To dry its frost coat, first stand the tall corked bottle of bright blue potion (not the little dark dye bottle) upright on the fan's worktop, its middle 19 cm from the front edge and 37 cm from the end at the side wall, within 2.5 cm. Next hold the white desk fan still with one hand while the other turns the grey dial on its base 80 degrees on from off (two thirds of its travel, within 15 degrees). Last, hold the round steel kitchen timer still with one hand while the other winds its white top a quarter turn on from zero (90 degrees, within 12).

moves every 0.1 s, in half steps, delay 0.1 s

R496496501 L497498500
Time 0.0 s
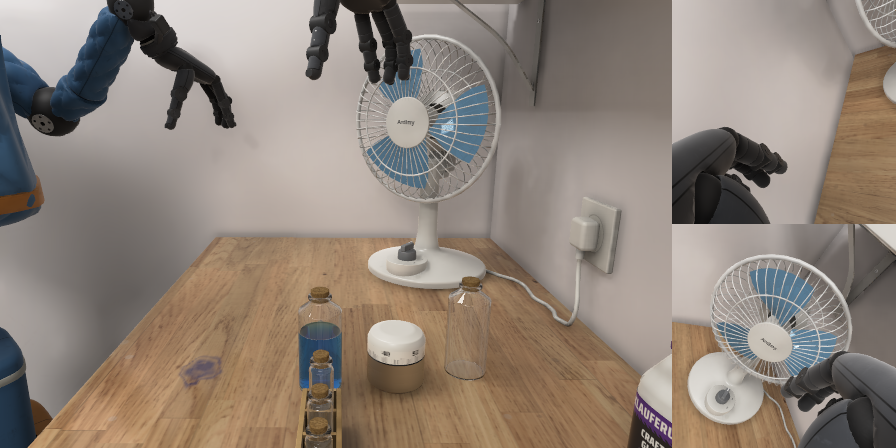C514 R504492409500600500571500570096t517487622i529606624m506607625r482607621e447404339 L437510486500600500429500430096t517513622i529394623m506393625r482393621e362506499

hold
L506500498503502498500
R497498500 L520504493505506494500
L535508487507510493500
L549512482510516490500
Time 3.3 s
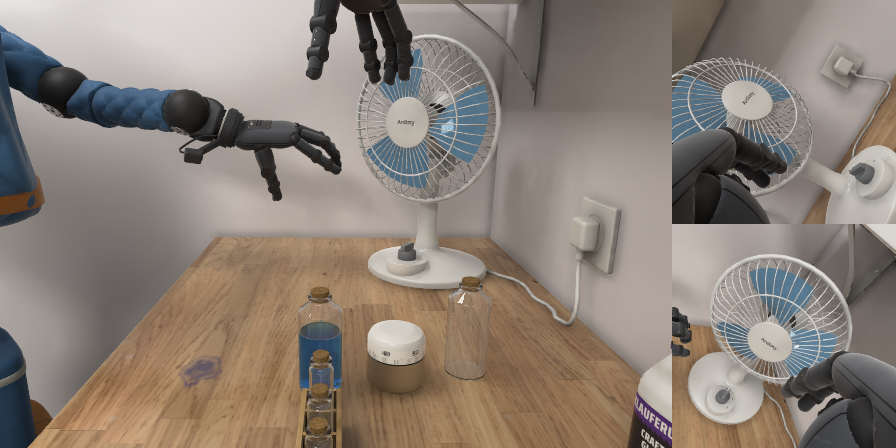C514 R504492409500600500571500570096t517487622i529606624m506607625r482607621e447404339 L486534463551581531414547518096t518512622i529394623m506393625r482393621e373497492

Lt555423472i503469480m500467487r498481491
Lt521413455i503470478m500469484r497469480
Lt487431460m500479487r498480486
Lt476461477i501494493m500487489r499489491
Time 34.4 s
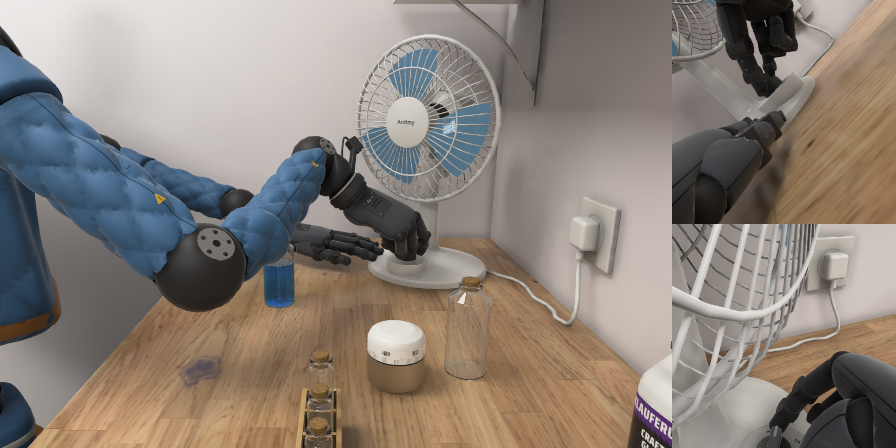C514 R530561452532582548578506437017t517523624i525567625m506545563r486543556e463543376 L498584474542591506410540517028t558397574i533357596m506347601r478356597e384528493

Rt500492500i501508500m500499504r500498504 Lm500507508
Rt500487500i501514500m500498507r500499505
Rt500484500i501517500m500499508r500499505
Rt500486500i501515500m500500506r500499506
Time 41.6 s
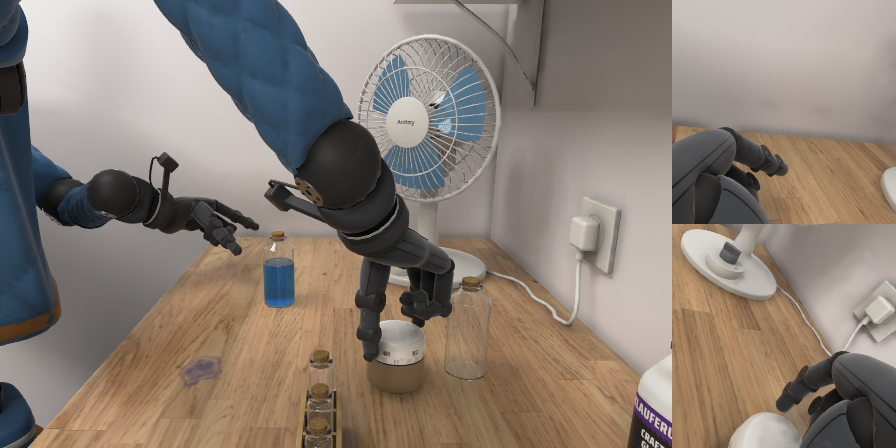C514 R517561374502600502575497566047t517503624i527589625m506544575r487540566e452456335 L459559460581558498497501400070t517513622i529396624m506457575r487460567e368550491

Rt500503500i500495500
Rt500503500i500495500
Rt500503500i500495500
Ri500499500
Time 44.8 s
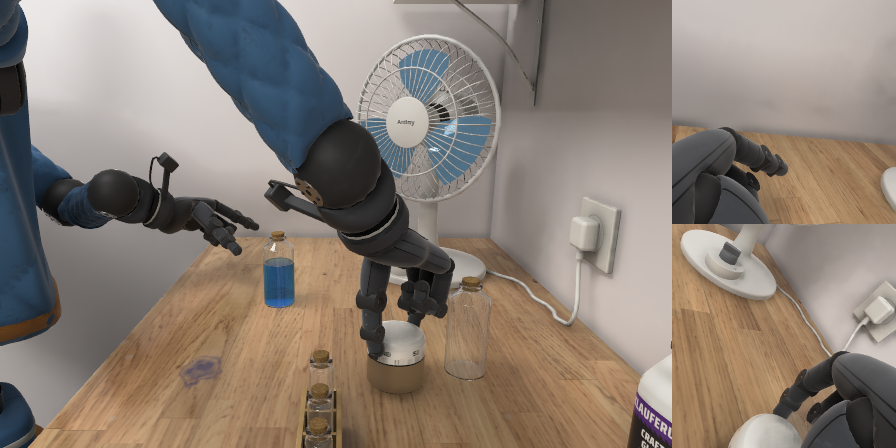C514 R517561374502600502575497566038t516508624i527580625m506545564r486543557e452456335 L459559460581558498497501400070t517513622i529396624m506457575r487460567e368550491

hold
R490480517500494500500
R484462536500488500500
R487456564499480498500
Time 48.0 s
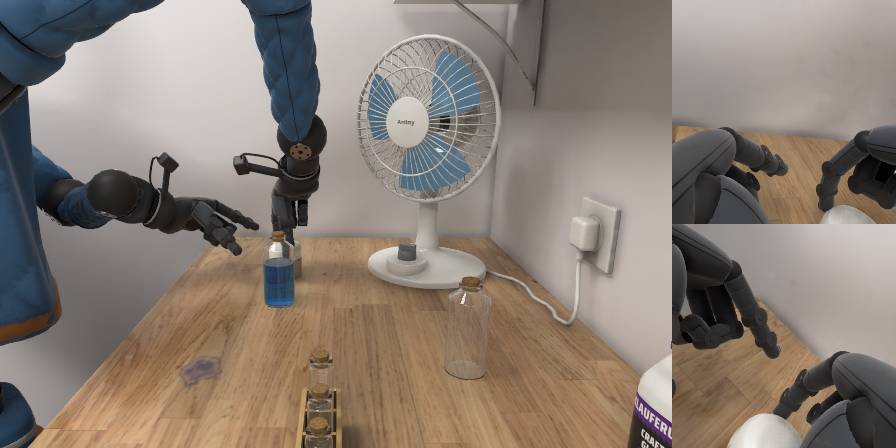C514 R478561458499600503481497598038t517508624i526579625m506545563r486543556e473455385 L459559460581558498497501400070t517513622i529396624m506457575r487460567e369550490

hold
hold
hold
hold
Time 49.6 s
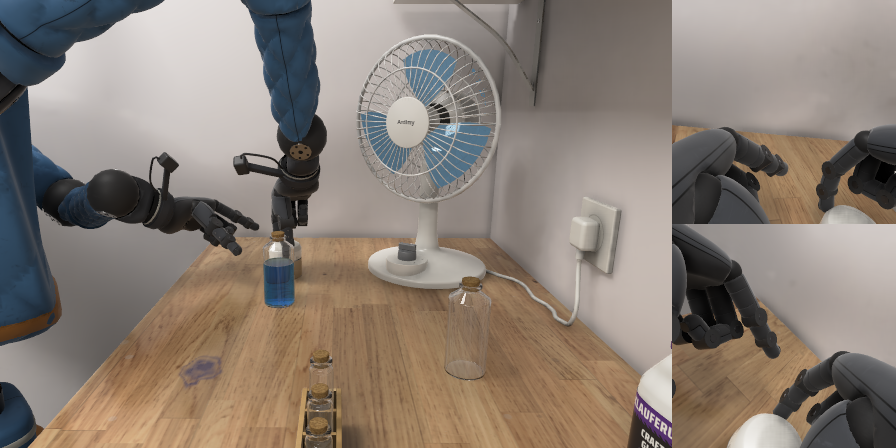C514 R478561458499600502481497598038t517508624i526579625m506545563r486543556e473455385 L459559460581558498497501400070t517513622i529396624m506457575r487460567e369550490

hold
hold
Le513486511
Le518476519
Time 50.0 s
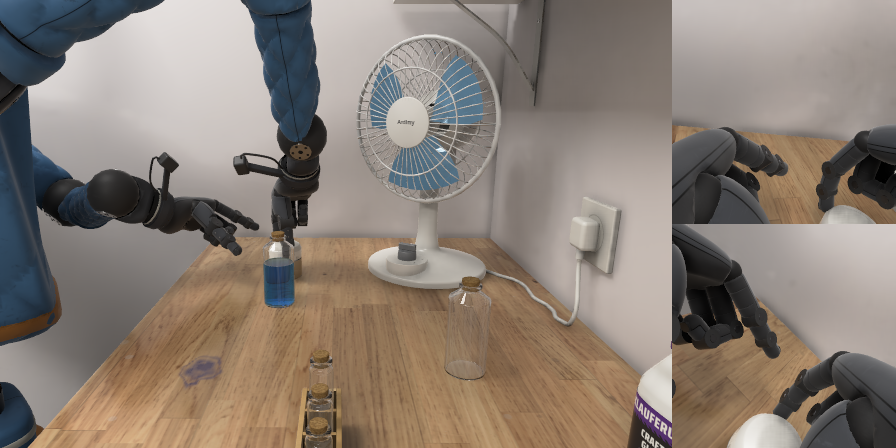C514 R478561458499600502481497598038t517508624i526579625m506545563r486543556e473455385 L459559460581558498497501400070t517513622i529396624m506457575r487460567e369550490

L500500500t500498501i500503501e517476517
L508508501500502500500t500493502i499508501e506492505
L518518502499506498500t500489502i499511501e499502498
L530528501499508498500t500493501i500505500
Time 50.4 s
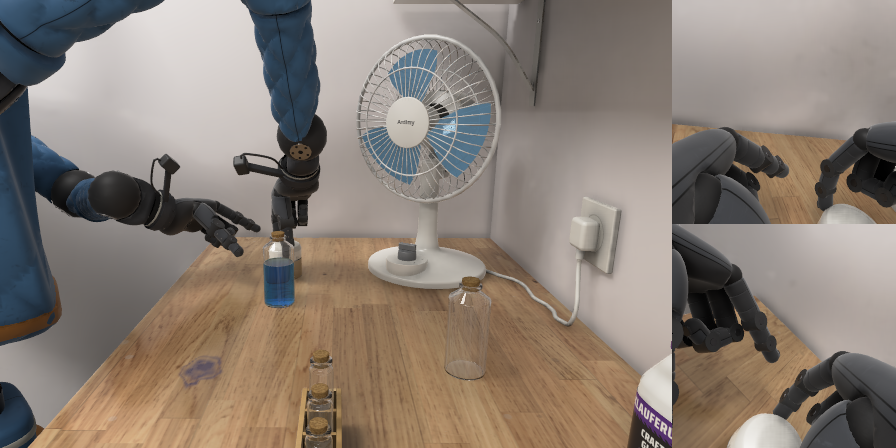C514 R478561458499600502481497598038t517508624i526579625m506545563r486543556e473455385 L460560460581558498496501400066t517511623i528400626m506457575r487460567e371546493

L534532500500508497500t500491502i500506501m500500498r500500498
Rt502517499i499484498 L529524499500508497500t500503500i501496499m500499500r500500499
L520514498t500499500i500500499r500500501
L515510497t499498498i500497498m500500501r500500501e511490495
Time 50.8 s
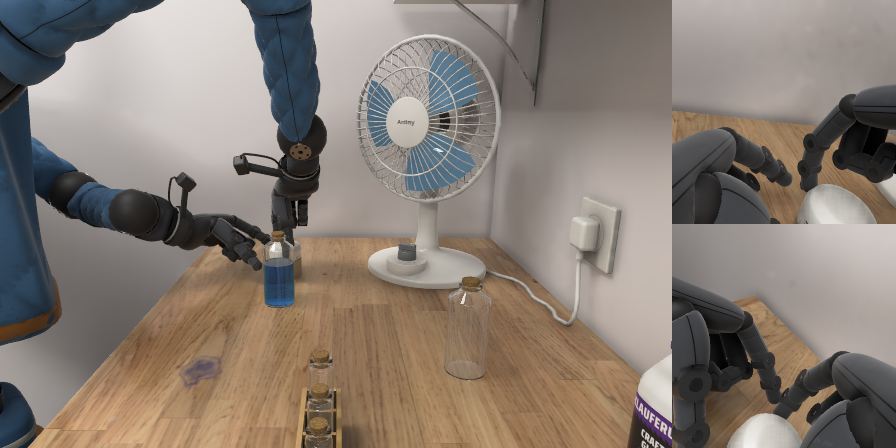C514 R478561458499600502481497598038t517508624i526579625m506545563r486543556e473455385 L467567460582557493491501400053t517501625i528407627m506456574r487460566e371546492

L512508496t500500499i500501499e514486495
L513506498t500499499i500502500e515484497
L513506498t500490501i499512501m500500499r500500499e515484494
L510502497t501473500i498526499m500500497r500500497e514486495
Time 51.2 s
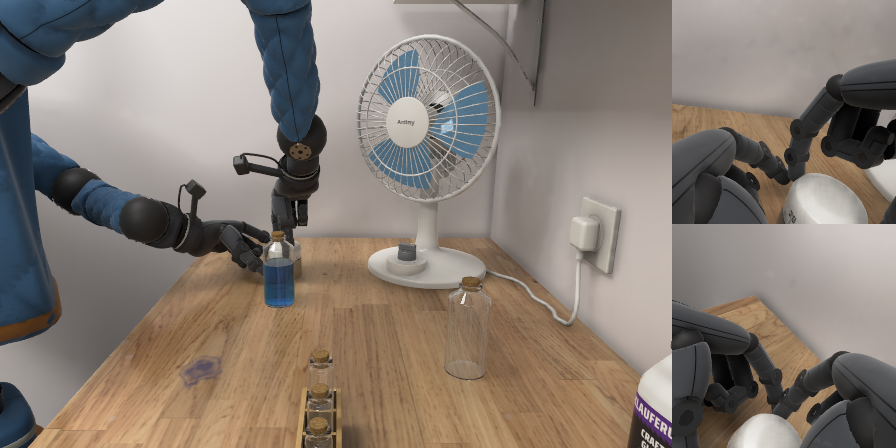C514 R478561458499600503481497598038t517508624i526579625m506545563r486543556e473455385 L471569459582557492490501401053t517501624i528407625m506456575r487460567e374544491

L506502498t500497500i500502500m500500499r500499500e510488497
Lt500508499i501489499m500500501r500500501
Lt500510499i501487499
Lt500507499i501493499
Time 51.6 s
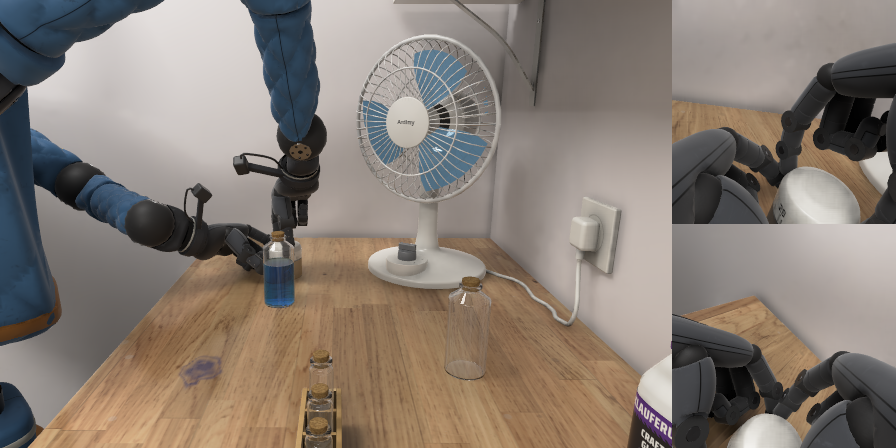C514 R478561458499600503481497598038t516508624i526579625m506545563r486543556e473456385 L473570458582557492490501401042t517494624i527414626m506456574r487459566e376541490

Lt500502500i500499500
L497496500t500499500i500502500
Lt500495500i499506500
hold
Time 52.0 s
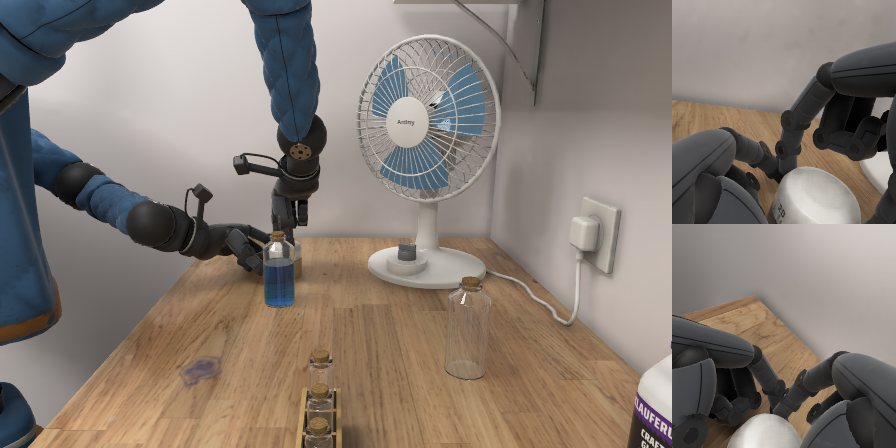C514 R478561458499600503481497598038t516508624i526579625m506545563r486543556e473455385 L473570458582557492490501401051t517500624i528408625m506456575r487460567e376541490

Lt500496500i500506500
Lt500496500i500506500
Lt500496500i500506500
Lt500496500i500506500
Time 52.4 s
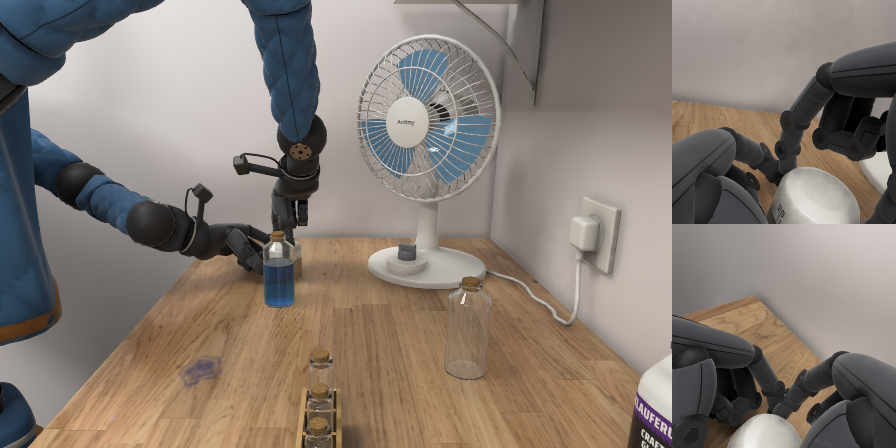C514 R478561458499600503481497598038t516508624i526579625m506545563r486543556e473455385 L473570458582557492490501401042t517494624i527415625m506456575r487460567e376541490

Lt500497500i500505500
Lt500500501i500502500
Lt500494500i499507499m500500498r500500499
Lt500487500i499513499m500500497r500500497
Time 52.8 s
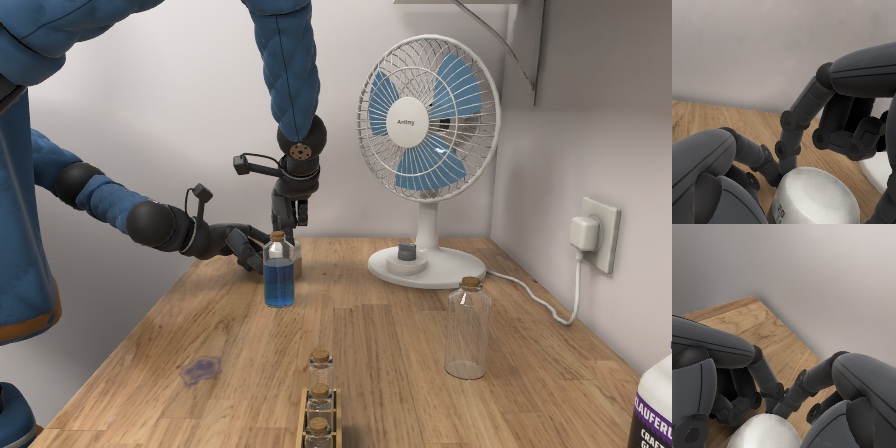C514 R478561458499600503481497598038t516508624i526579625m506545563r486543556e473456385 L473570458582557492490501401039t517493624i527419625m506456575r487460567e376541490

Lt501484499i499515498m500500497
Lt501484499i499515498m500500497r500500497
Li499515498m500500497r500500497
Lm500500497r500500497
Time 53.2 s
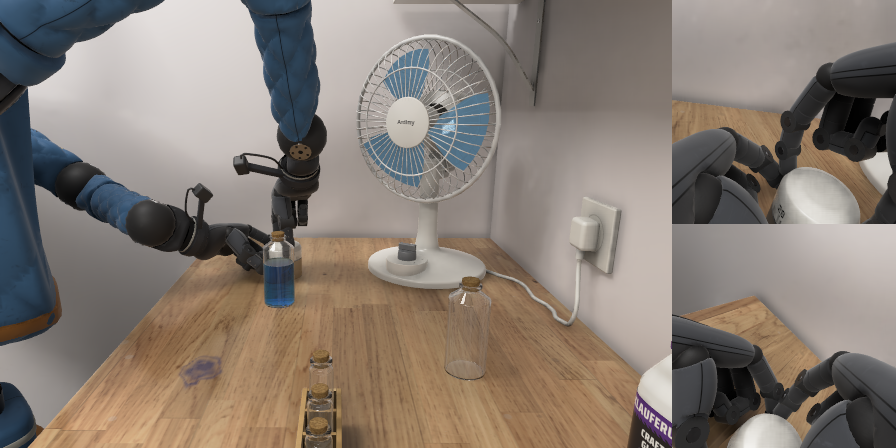C514 R478561458499600503481497598038t517508624i526579625m506545563r486543556e473456385 L473570458582557492490501401036t517491624i526421625m506456571r487460564e376541490

Lm500500497r500500497
hold
Li499516498m500500497r500499497
hold
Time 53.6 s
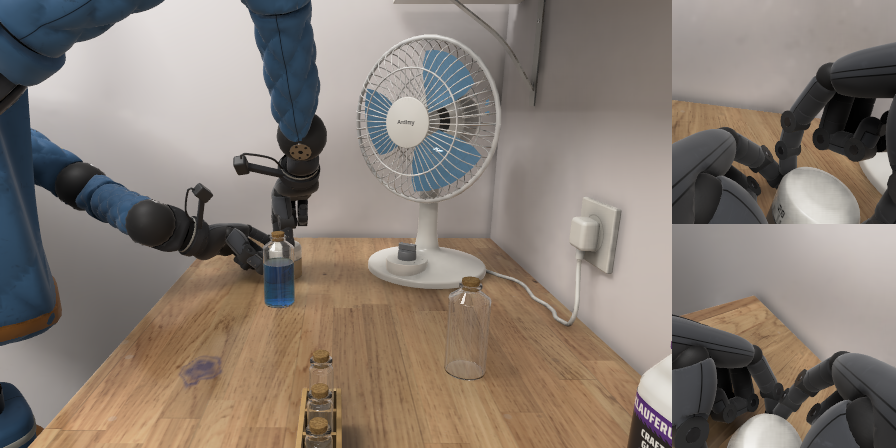C514 R478561458499600503481497598038t517508624i526579625m506545563r486543556e473456385 L473570458582557492490501401036t517491624i527421625m506456568r487460560e376541490

Lm500500497r500499498
hold
hold
Lm500499499r500499499
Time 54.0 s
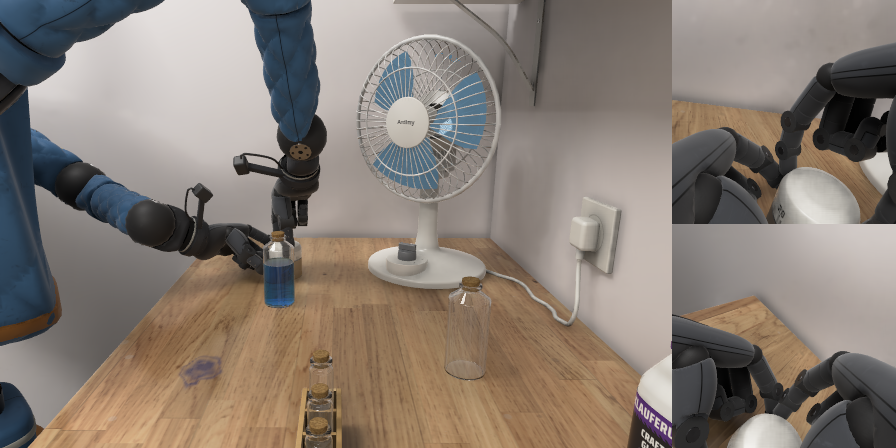C514 R478561458499600503481497598038t517508624i526579625m506545563r486543556e473456385 L473570458582557492490501401036t516491624i526421625m506456564r487459557e376541490

hold
hold
hold
hold
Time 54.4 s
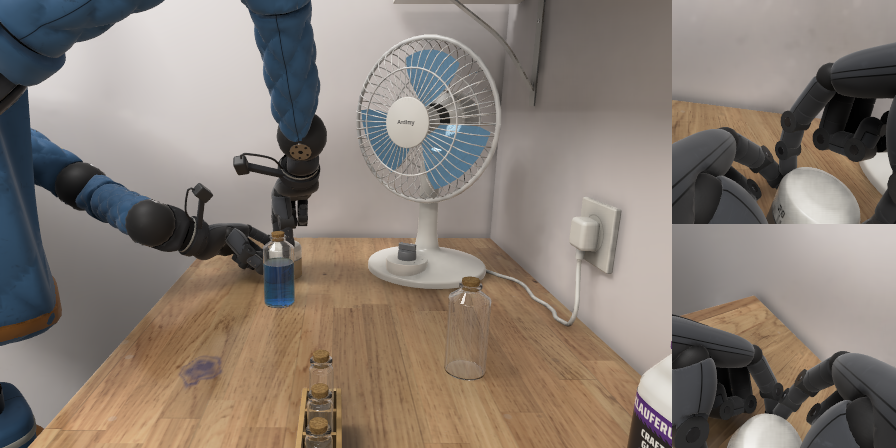C514 R478561458499600503481497598038t517508624i526579625m506545563r486543556e473456385 L473570458582557492490501401037t516491624i526421625m506455564r486458556e376541490

hold
hold
hold
hold
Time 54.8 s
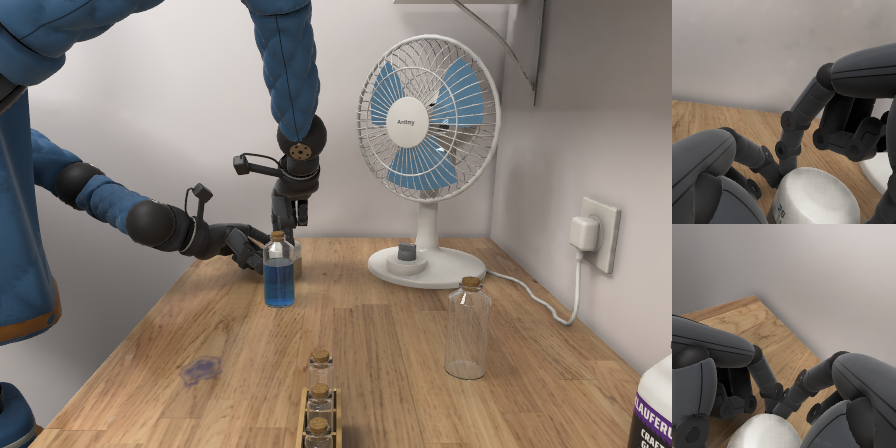C514 R478561458499600503481497598038t517508624i526579625m506545563r486543556e473456385 L473570458582557492490501401037t516491624i526421625m506455564r486458556e376541490

hold
hold
hold
hold
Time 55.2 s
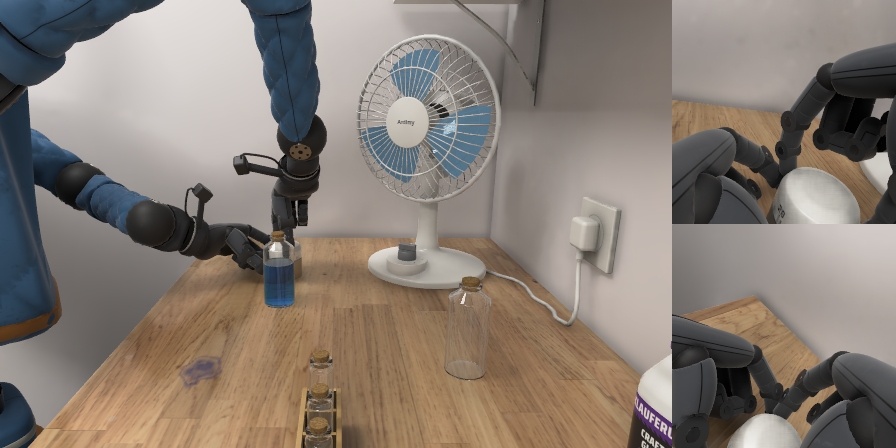C514 R478561458499600503481497598038t517508624i526579625m506545563r486543556e473456385 L473570458582557492490501401037t516491624i526421625m506455563r486458556e376541490

hold
hold
hold
hold
